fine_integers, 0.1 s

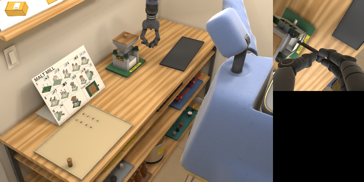R 753 -611 198, 0 3 -100, -86 -50 -1, 6, tips 0 -15 176, 15 9 176, -15 17 178. Base. Camera -146 1031 1297, 41 -67 -63, -85 -53 1
75331,-61071,19791,-27039,15552,194,610,0,-1518,17605,1517,947,17622,-1517,1736,17834,0,0,0

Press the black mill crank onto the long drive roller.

78092,-66762,19990,-26862,15915,78,0,0,-194,17061,1517,529,17474,-1517,88,17184,2,4,-4
